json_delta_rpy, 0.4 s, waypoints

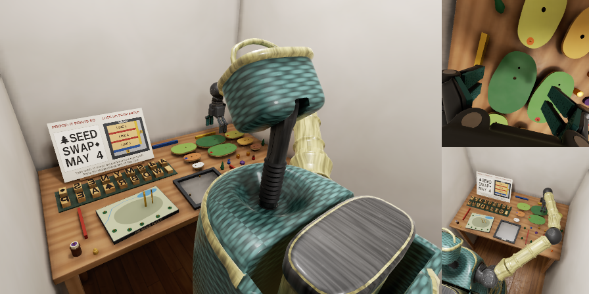R 877 -461 101, 0 0 -100, -100 -6 0, 112. Base. Camera -219 348 740, 69 -54 -49, -59 -80 5

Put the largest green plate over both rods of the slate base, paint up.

{"arm": {"position": {"x": -1.5, "y": -23.8, "z": -56.2}, "rotation": {"roll": 0.1, "pitch": 0.1, "yaw": -2.2}}, "base": {"forward": 0.2, "left": 0.0, "turn_left": 0.0}}
